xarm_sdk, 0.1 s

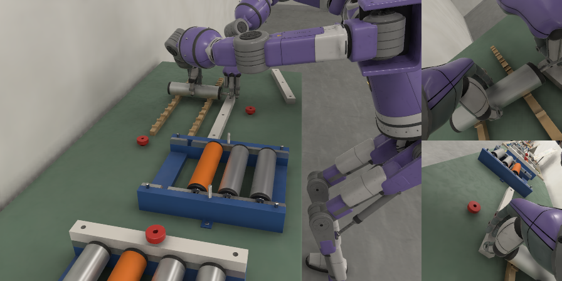R 461 -46 844, 0 0 -100, -4 100 0, 17, tips 15 31 124, 24 63 126, 7 63 126, -10 40 66. L 608 -42 845, -2 0 -100, 4 100 0, 42, tips 15 -18 125, 21 -74 125, 4 -75 125, -12 -74 121. Base. Camera 303 1131 1345, 18 -84 -51, -98 -21 1
right.set_servo_cartesian([461.3, -45.7, 844.1, -179.9, 0.2, -177.6])
right.set_gripper_position(153)
right.move_thumb(15.2, 30.8, 124.1)
right.move_index(24.0, 63.0, 125.7)
right.move_middle(6.7, 63.2, 125.5)
right.move_ring(-9.8, 40.3, 65.8)
left.set_servo_cartesian([608.1, -42.5, 845.5, -179.7, -1.1, 177.7])
left.set_gripper_position(369)
left.move_thumb(15.0, -17.7, 124.6)
left.move_index(21.4, -74.2, 125.2)
left.move_middle(4.0, -74.6, 125.2)
left.move_ring(-12.4, -74.3, 121.1)
base.move(0.0, 0.0, 0.0)

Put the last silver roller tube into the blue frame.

right.set_servo_cartesian([462.8, -54.4, 845.2, -179.8, 0.1, -177.6])
right.set_gripper_position(155)
right.move_thumb(15.3, 30.5, 124.1)
right.move_middle(6.6, 62.4, 125.5)
right.move_ring(-9.8, 40.5, 65.5)
left.set_servo_cartesian([608.0, -42.5, 846.2, -179.8, -1.1, 177.7])
left.set_gripper_position(238)
left.move_thumb(15.4, -41.7, 119.5)
left.move_index(21.1, -61.4, 122.4)
left.move_middle(4.2, -67.4, 123.1)
left.move_ring(-12.0, -71.4, 120.8)
base.move(0.0, 0.1, 0.0)
